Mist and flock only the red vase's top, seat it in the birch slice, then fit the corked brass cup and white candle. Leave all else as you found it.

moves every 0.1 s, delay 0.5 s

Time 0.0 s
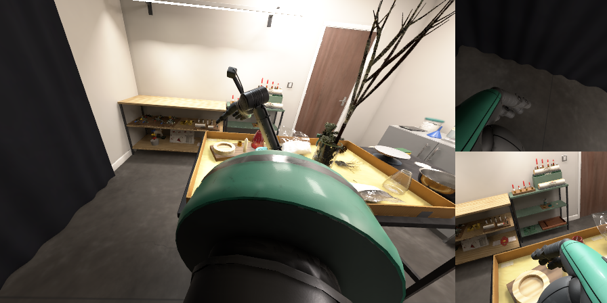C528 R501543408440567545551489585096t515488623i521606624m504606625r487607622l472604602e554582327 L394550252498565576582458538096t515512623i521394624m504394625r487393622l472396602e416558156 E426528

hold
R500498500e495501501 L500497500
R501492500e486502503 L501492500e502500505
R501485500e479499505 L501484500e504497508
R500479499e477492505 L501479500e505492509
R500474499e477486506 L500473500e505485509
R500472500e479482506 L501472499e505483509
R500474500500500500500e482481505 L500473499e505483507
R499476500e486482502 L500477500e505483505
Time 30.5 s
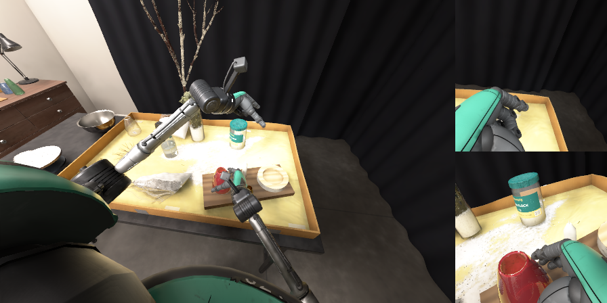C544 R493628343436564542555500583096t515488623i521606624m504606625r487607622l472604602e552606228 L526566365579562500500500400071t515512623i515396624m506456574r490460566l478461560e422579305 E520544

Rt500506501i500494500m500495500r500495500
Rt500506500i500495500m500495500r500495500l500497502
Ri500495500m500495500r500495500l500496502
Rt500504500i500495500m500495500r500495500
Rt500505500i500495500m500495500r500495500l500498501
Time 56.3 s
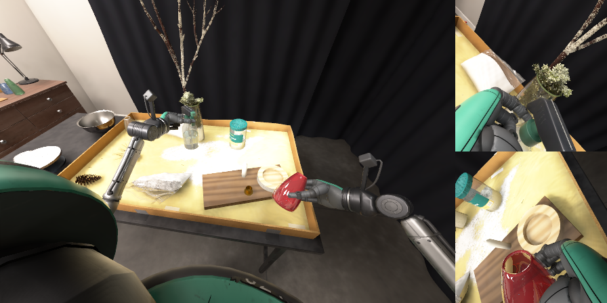C544 R552605315405529509526562574068t514506624i521587626m504591625r487588622l472585609e604585208 L461586390577536553561482423041t515492624i514418625m506455563r490458556l478458551e419599270 E520544

R515446488477515488500 L555491481501507500500
R512454491480513489500 L555493479502506500500
R509465494485509491500t502523498 L554494478502506500500
R505479496491506495500e505488512 L555494477503505499500
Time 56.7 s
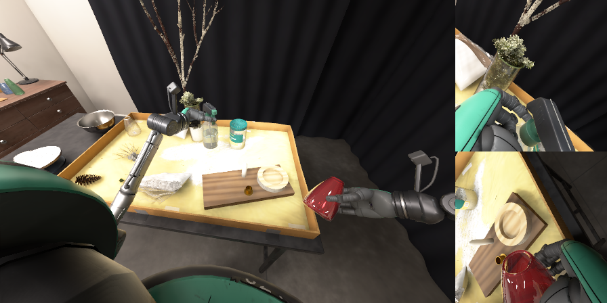C544 R570596306403523510525581553068t514506624i521587626m504591625r487589622l472585609e612573202 L484581385583538541550481416041t515492624i514418625m506455563r490458556l478458551e424599276 E520544

R502490498 L554495476503504499500e520502503
L554495474504504499500e514498508
L553496474504504499500e509496513
L553495474504504499500e512494515
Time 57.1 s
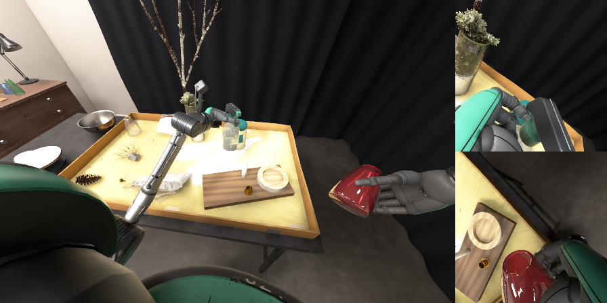C544 R578577301411542519545587520068t514506624i521587626m504591625r487589622l472585609e621557205 L506577377586538534543483411041t515492624i514418625m506455563r490458556l478458551e434601279 E520544

L553497475503504499500e515493516
L553496474503504499500e517490519
L554496474504504499500e517486524
L552496475504504499500t501490500r500499500e517482528
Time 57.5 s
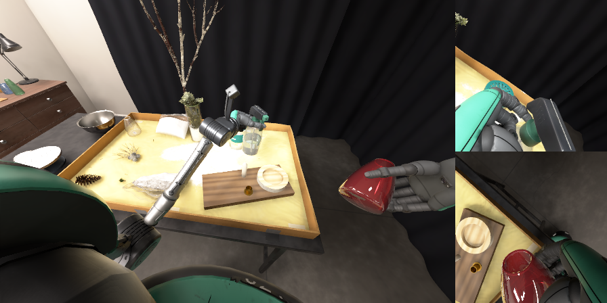C544 R579572300414547520550586511068t516506624i521587626m504591625r487588622l472585609e622554208 L528576368588536530537486408041t515492624i514418625m506455563r490458556l478458551e443602280 E520544

L549497477503503499500e520481527
L540497481503503500500e522486517
Rt500523498i500487499 L529497485e520493506
L517498491501502500500e513497500
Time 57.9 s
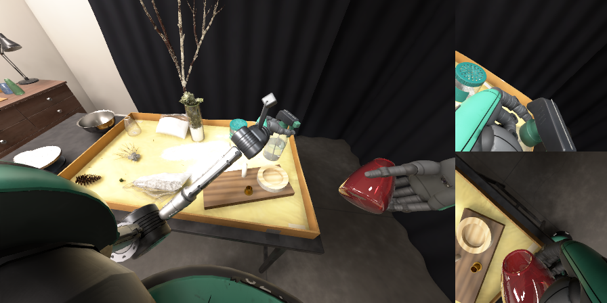C544 R579572300414547520550586511068t516506624i521587626m504591625r487588622l472585609e622554208 L550574357590533527532490406041t515492624i514418625m506455563r490458556l478458551e449599287 E520544

Le506499500
L500498499t500489499
hold
hold
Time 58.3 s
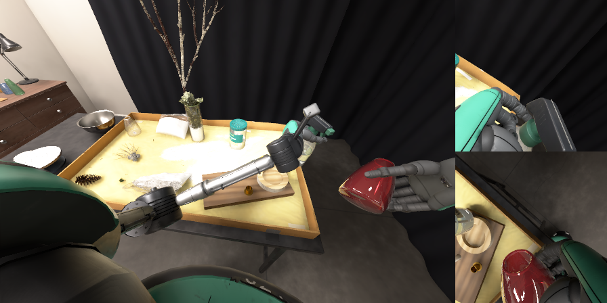C544 R579572300414547520550586511068t516506624i521587626m504591625r487588622l472585609e622554208 L571573347592531524527495404041t515492624i514418625m506455563r490457556l478458551e459592296 E520544

hold
L500499499
hold
hold
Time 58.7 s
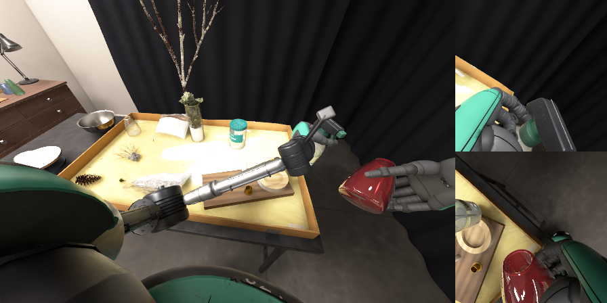C544 R579571300414547520550586511068t516506624i521587625m504591625r487588622l472585609e622554208 L574573345592531523526495404041t515492624i514418625m506455563r490457556l478458551e460592296 E520544

hold
hold
Lt502482499i503519498m500500501r500500501l501501501
Lt502471496i504529494
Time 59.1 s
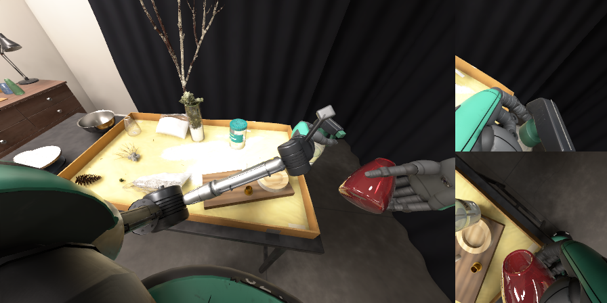C544 R579571300414547520550586511068t516506624i521587625m504591625r487588622l472585609e622554208 L574573345592531523526495404041t514492624i514418625m506455563r490457556l478458551e460592296 E520544

Lt502469495i504530493
Lt503468494i504531492m500500499r500500499
Lt503469494i504531492
Rt499523499m500492500r501496500 Ll500499499
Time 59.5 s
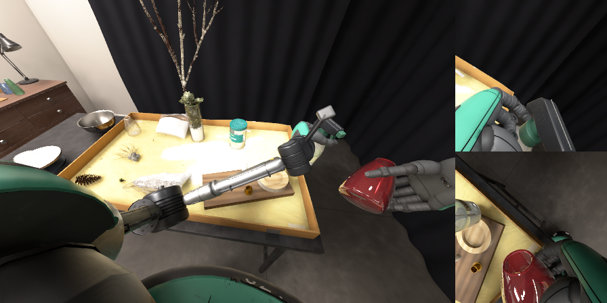C544 R579571300414547520550586511068t516506624i521587625m504591625r487588622l472585609e622554208 L574573345592531523526495404041t514492624i514418625m506455563r490457556l478458551e460592296 E520544

hold
hold
hold
Lt504476496i502524495
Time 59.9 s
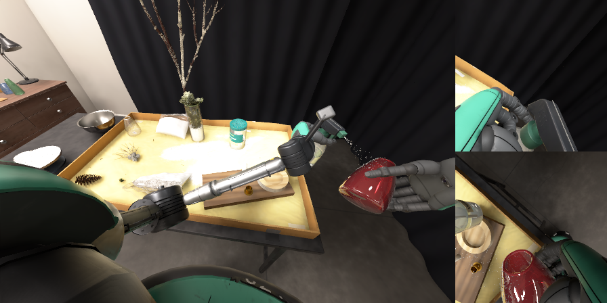C544 R579571300414547520550586511068t516506624i521587625m504591625r487588622l472585609e622554208 L574573345592531523526495404033t514487624i515422625m506455564r490457557l479459551e460592296 E520544

Lt504481497i501519496
Lt503484498i500516497
Lt502487499i501513498
Lt501488499i501512498
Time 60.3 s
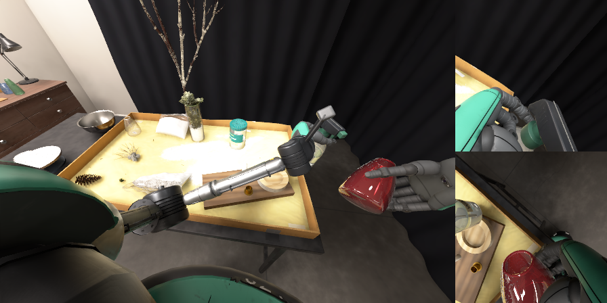C544 R579571300414547520550586511069t515506625i521587625m504591626r488589622l472585609e622554208 L574573345592531523526495404034t514488624i516423625m506455563r490457556l478458551e460592296 E520544

Lt501489499i502512499
Li502511499
Rt501523498 Lt501489499
Lt501490500i502511499l500501501
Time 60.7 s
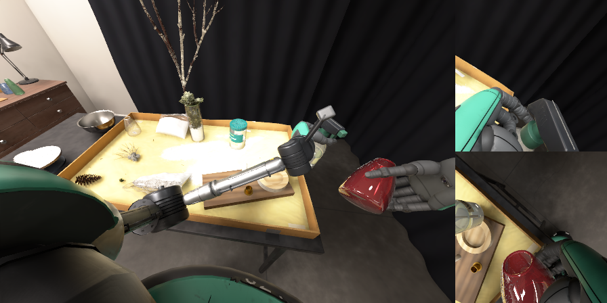C544 R579571300414547520550586511069t515506625i521587625m504591626r488589622l472585609e622554208 L574573345592531523526495404035t516489624i514422625m506455563r490457556l478458551e460592296 E520544

Lm500500501r500500501
hold
Li501511499l501500501
R499499501501500500500 L499498502i501510499m500500501r500500501
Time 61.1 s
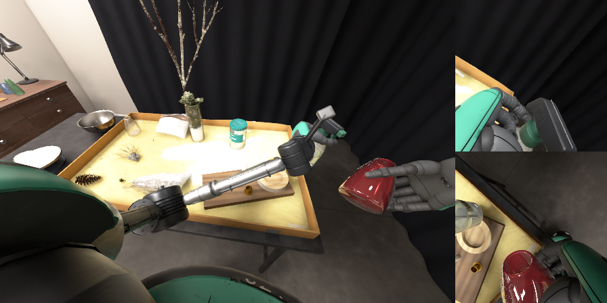C544 R579571300414547520550586511069t515506625i521587625m504591626r488589622l472585609e622554208 L574573345592531523526495404039t515491624i514419625m506455563r490457556l478458551e460592296 E520544

R496497505504499500500 L498496506501500499500
R492493510508498500500 L496492512500500498500t500489499
R487490517512497500500 L493489519500502498500m500500501
R482486523516496500500 L491485527499504498500e488485519
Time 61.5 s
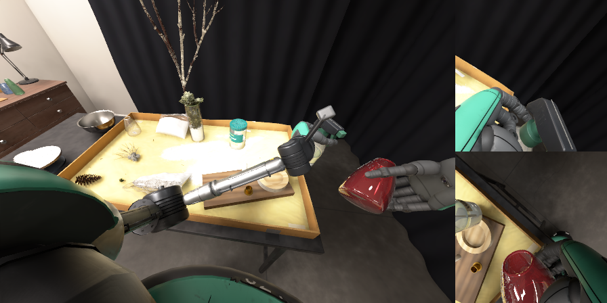C544 R579571300414547520550586511068t515506625i521587625m504591626r488589622l472585609e622554208 L574573345592531523526495404040t515493624i514419625m506455564r490457557l478459551e460592296 E520544

R478484529520493500500 L490481534499506498500e484479526
R476481534522491499500 L489477538499508498500e484475528
R475480536521489498500 L488477539499510499500e484474526
R475478537520487497500 L489475539499511500500e485471526
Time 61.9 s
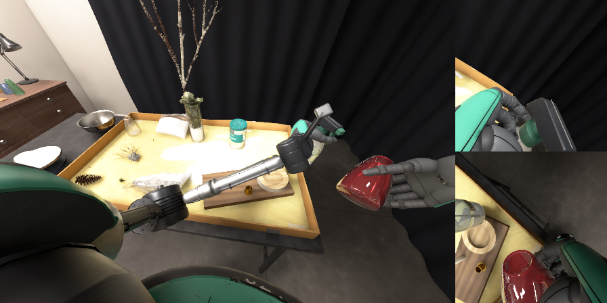C544 R577570303414546521549585516068t515506625i521587625m504591626r488589622l472585609e621555209 L574571348592530523526495404040t515492624i514418625m506455564r490457558l479459552e460591297 E520544

R475477537519485496500t502523498r500496500 L489474539499512500500e487467526
R474477538517483496500 L489474539499512500500e488464525
R474476539515481495500 L488473539499512500500e491462522
R475477537512481495500 L488474537499512500500
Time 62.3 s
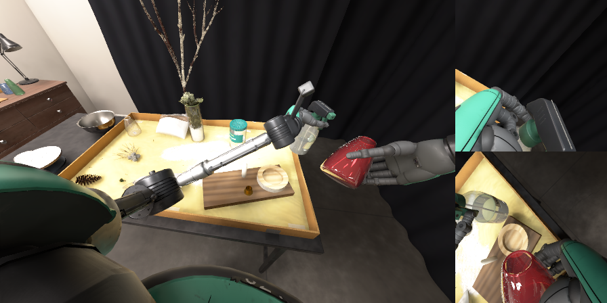C544 R570564314412540524547578542068t515506625i521587625m504591626r488589622l472585609e619562216 L571565360595528516518493402040t514492624i513418625m506455565r490457558l479459552e455585306 E520544

R478478532509483495500 L489476533499511501500
R482482525506486496500 L492481526499509501500
R487487518504489498500 L495485517499506500500
R492492510502493499500 L498491509
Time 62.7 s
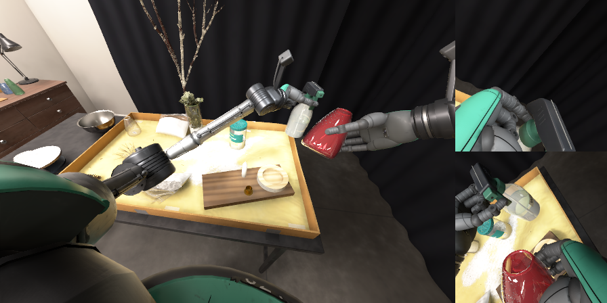C544 R560555328409539516539561569068t516506625i521587625m504591626r488588622l472585609e614567233 L567555375596528500502491400040t514492624i514418625m506455565r490457558l479459552e450572316 E520544

L499494503500501500500
hold
hold
R500499499
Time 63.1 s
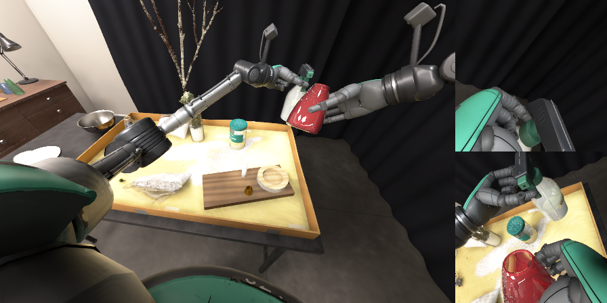C544 R551547341410544500524549584068t516506625i521587625m504591626r488588622l472585609e607563252 L563546388595528485488489401040t514492624i514418625m506455565r490457558l479459552e450558321 E520544

hold
hold
hold
hold
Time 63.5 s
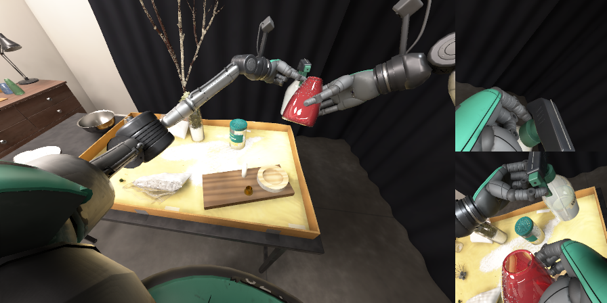C544 R549546344411545495519547586068t516506625i521587625m504591626r488588622l472585609e605562257 L562544391594528482485489402040t514492624i514418625m506455565r490457558l479459552e451556323 E520544

R499498499
Rt500522498
R499499499
hold
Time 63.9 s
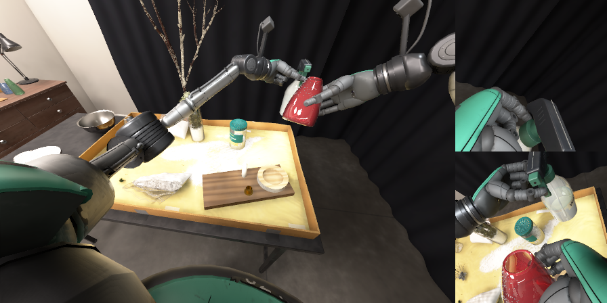C544 R549546344411545495519547586068t516506625i521587625m504591626r488588622l472585609e605562257 L562544391594528482485488402040t514492624i514418625m506455565r490457558l479459552e452556322 E520544

hold
hold
Lt502483499i503519498m500501501r500501501l500501501
Lt503472497i504528495
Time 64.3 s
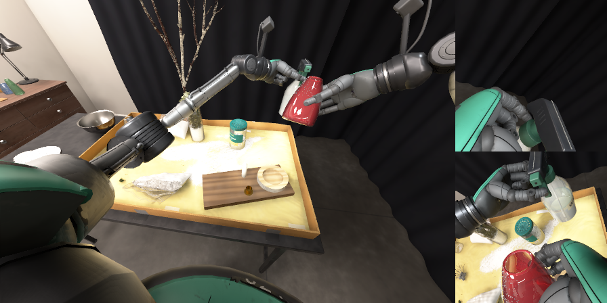C544 R549545344411545495519547586068t516506625i521587625m504591626r488588622l472585609e605561257 L562544391594528482485488402040t514492624i514418625m506455565r490457558l479459552e451556323 E520544

R500499499 Lt504465494i505535491m500500499r499500500
Lm500499498r499499498l500499499
hold
Lm500499498l500499498
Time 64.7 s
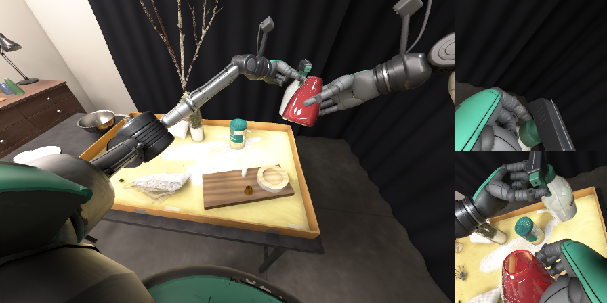C544 R549545344411545495519547586068t516506624i521587625m504591626r488588622l472585609e605561257 L562544391594528482485488402040t514492624i514418625m506455565r490457558l479459552e451556322 E520544

hold
hold
hold
hold
